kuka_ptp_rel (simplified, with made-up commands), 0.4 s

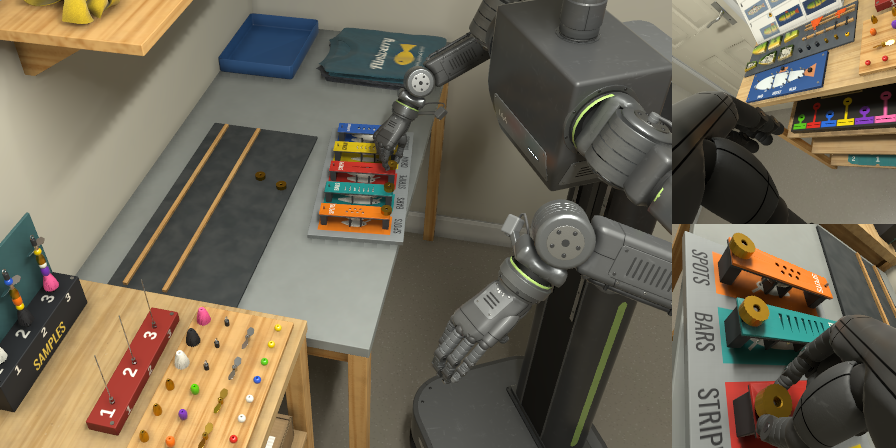R joints -66 40 30 119 78 -36 -48, 208 -392 887, -1 0 -100, 89 45 -1, 10, tips 12 24 104, 13 55 105, 5 37 55, -8 34 50, -18 33 45. L joints 116 104 -101 136 -109 77 -137, 380 389 1194, 0 0 -100, -99 -17 0, 81, tips 13 10 103, 18 -89 104, 3 -90 105, -11 -90 102, -24 -88 86. Torso joints 861. Base. Camera 699 927 1963, -19 -72 -67, -96 27 -2

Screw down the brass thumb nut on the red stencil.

R: PTP_REL {A1 12.81, A2 -27.38, A3 2.47, A4 8.17, A5 -38.42, A6 -13.24, A7 35.07}
R: GRIP(0.0)
R: SET_middle({middle_x 0.1, middle_y 1.0, middle_z -1.9})
R: SET_ring({ring_x 0.1, ring_y 0.9, ring_z -0.9})
R: SET_little({little_x -0.3, little_y 1.1, little_z -1.5})
L: PTP_REL {A1 -0.05, A2 -0.05, A3 -0.08, A4 -0.10, A5 -0.05, A6 -0.10, A7 -0.02}
